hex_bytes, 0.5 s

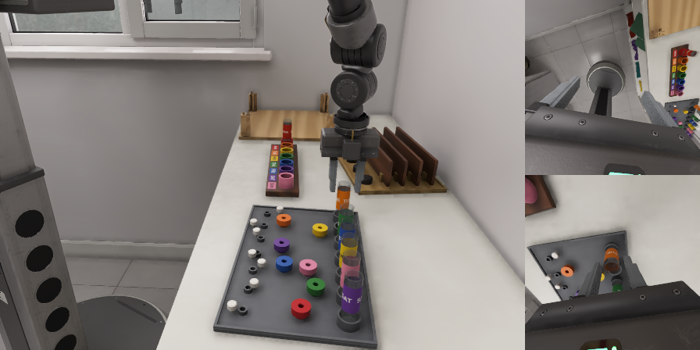R 174 378 755, 0 100 0, 100 0 -6, 41. L -295 55 1279, 0 100 0, 85 0 -52, 110. Camera 473, 0 42 91, 100 0 0

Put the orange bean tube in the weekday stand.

7FE808815800800800FE6800800800800800800000
